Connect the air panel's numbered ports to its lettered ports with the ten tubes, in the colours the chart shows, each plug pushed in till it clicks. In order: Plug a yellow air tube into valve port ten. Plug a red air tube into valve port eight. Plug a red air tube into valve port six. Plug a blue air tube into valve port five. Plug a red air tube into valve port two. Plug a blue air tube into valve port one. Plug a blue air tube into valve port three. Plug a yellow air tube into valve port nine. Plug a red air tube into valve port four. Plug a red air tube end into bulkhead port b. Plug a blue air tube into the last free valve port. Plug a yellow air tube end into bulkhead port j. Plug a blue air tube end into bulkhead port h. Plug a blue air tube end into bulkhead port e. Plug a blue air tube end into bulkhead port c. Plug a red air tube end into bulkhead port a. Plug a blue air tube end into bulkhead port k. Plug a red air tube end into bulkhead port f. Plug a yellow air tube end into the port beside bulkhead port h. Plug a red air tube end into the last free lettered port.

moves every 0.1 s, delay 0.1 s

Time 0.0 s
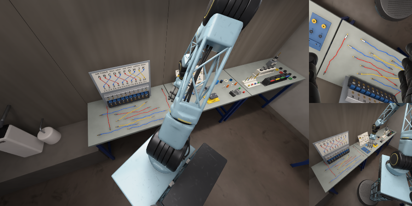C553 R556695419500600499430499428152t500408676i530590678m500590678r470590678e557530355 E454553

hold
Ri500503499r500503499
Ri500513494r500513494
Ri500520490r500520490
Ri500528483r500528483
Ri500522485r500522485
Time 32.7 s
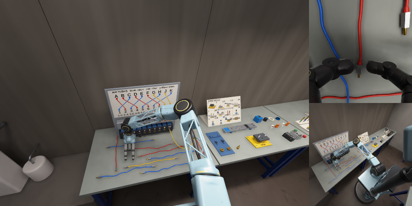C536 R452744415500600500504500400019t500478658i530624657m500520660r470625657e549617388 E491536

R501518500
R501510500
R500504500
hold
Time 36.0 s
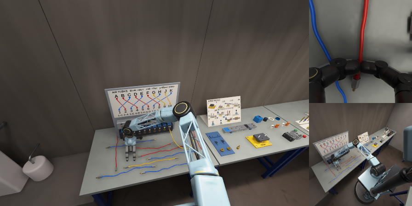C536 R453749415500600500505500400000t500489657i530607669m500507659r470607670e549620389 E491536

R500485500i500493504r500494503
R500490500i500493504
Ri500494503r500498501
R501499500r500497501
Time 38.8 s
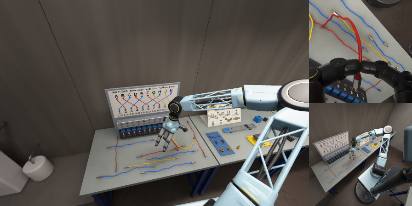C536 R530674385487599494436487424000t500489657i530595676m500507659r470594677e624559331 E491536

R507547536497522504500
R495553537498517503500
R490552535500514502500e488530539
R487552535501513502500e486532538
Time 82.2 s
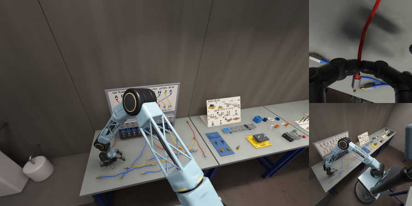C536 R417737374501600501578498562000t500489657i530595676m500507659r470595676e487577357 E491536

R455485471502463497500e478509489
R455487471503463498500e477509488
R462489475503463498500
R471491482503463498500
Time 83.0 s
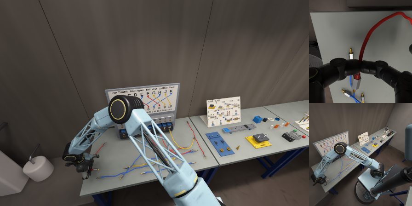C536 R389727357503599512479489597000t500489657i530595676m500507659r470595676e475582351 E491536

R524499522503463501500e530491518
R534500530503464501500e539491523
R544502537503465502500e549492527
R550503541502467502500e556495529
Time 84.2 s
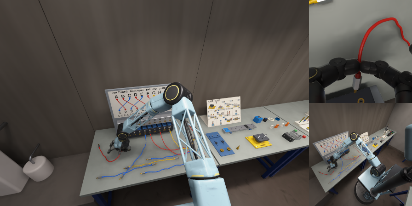C536 R436731400478597508403478499000t500488658i530595676m500507659r470595676e536585379 E491536

R525512542501485501500e541537513
R515511533501490501500m500474482e525530509
R505508521e510519505
R500504510500499500500t500518487
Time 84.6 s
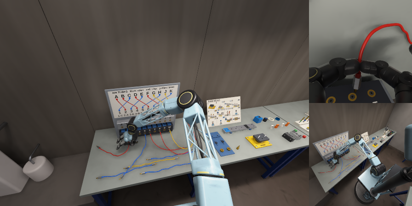C536 R447735416474597503406476477000t500488659i530595676m500508659r470595676e553600385 E491536

hold
Rm500474481
hold
hold
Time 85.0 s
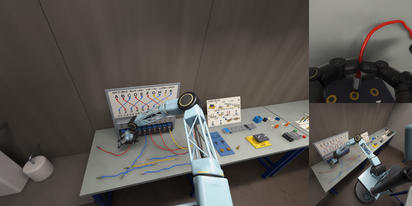C536 R447737419474597502406476476000t500488659i530595676m500508660r470595676e554603385 E491536

hold
hold
hold
hold
hold
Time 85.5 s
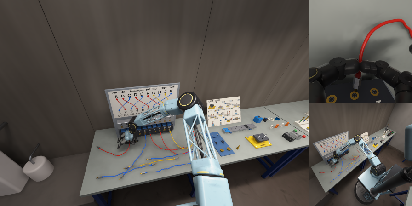C536 R447737419474597503406476476000t500488659i530595676m500508660r470595676e554602385 E491536

hold
hold
R499501505
R498503510
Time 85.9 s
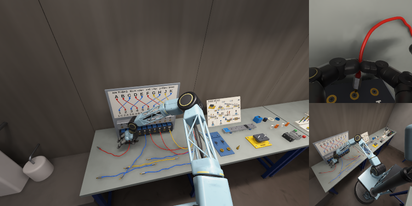C536 R447737419474597503406476476000t500488659i530595676m500508660r470595676e554602385 E491536

R497504512
R497504511
R497503510
R498504508
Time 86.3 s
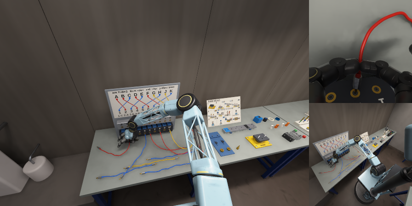C536 R446738423474597502406476476000t500488659i530595676m500508660r470595676e553606386 E491536

R498504507
R499503505
R501499504
R503497503
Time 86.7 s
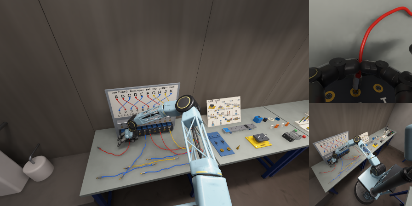C536 R445740426474597502406476476000t500488659i530595676m500508660r470595676e551608387 E491536

R504495503501499501500
R504496503
R503497502
hold
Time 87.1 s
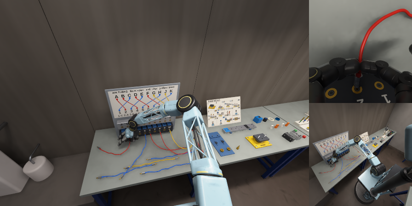C536 R446738427474596503406475475000t500488659i530595676m500508660r470595676e553607387 E491536

hold
hold
R499499504
R498499507
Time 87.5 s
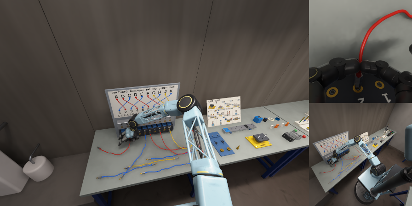C536 R446738427474596503406475475000t500488659i530595676m500508660r470595676e553607387 E491536

R497499510
R498499511
R498498512
R498499513e500509502
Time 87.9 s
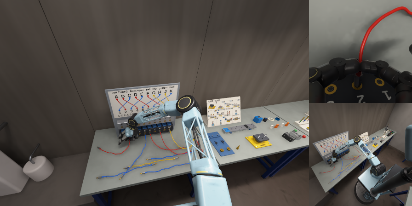C536 R445738430474596502406475475000t500488659i530595676m500508660r470595676e552609387 E491536

R498500511e500509502
R499499511e499504501
hold
hold
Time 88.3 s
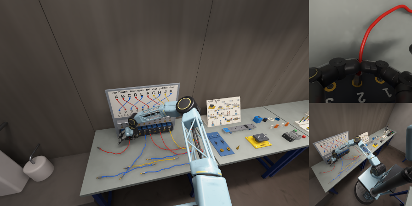C536 R445738431474596502406475475000t500488659i530595676m500508660r470595676e552611388 E491536

hold
R500499505t500516488i500503499m500477483r500503499
R501499501t500506494i500514493m500490492r500513493
R502500500t500495499i500521487m500505499r500521488
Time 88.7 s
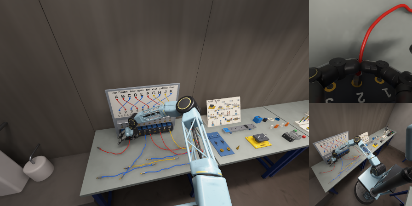C536 R445738431474596503406475475000t500487659i530597676m500508660r470596675e552610388 E491536

R502500499t500491499i500524484m500511500r500526483
R501499499t500490500i500516489m500512501
Rt500493500i500510492m500510501r500510492
R500500498t500497500i500504496m500503501
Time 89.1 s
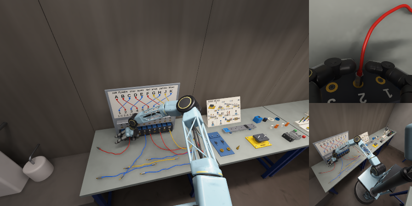C536 R446738429473596503406475475017t500479658i530622660m500519660r470623659e553609387 E491536

hold
R500500500
Ri500501499m500499500
R500499499
R500494496
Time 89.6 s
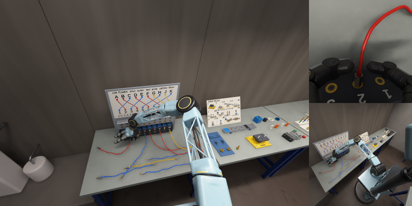C536 R446738429474596503406475475020t500478658i530624657m500520660r470624657e553609387 E491536

R500488492500498499500
R497481479500492498500
R493480464500485497500e501485496
R489484451500479496500e496488497
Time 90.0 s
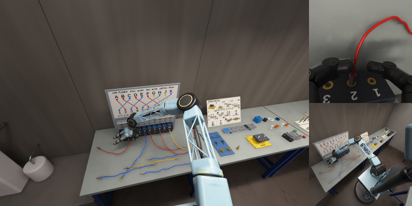C536 R445732423475597501408477468019t500477658i530624657m500520660r470624657e553604386 E491536

R486491444500475495500e489491498
R483497440501472495500e481495499
R482501440501470495500
R480502440502470495500
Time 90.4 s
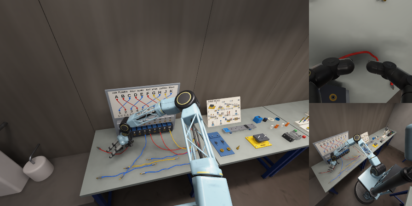C536 R439729399482598495426483435019t500477658i530624657m500520660r470625657e549600385 E491536

R477502442503469494500e463498497
R472501443503468495500e457501496
R467499446503467495500e454501494
R463496450504467496500e450503492
